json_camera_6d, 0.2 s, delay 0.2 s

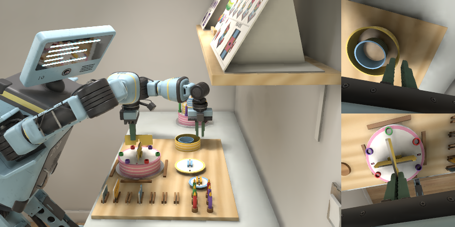R -150 94 1336, 2 95 32, -2 32 -95, 3. L 137 95 1562, 3 95 32, 100 -1 -5, 14. Base. Camera 676, -2 -95 -32
{"right": {"position": [-0.150, 0.094, 1.336], "rotation": [1.000, -0.017, -0.024, -0.018, 0.318, -0.948], "gripper": 0.003}, "left": {"position": [0.137, 0.095, 1.562], "rotation": [0.049, -0.323, 0.945, 0.998, -0.008, -0.055], "gripper": 0.014}, "base": [0.000, 0.000, 0.000]}

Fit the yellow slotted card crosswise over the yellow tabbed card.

{"right": {"position": [-0.152, 0.102, 1.342], "rotation": [0.999, -0.008, -0.052, -0.047, 0.323, -0.945], "gripper": 0.005}, "left": {"position": [0.138, 0.095, 1.561], "rotation": [0.049, -0.323, 0.945, 0.998, -0.008, -0.055], "gripper": 0.014}, "base": [0.000, 0.000, -0.001]}
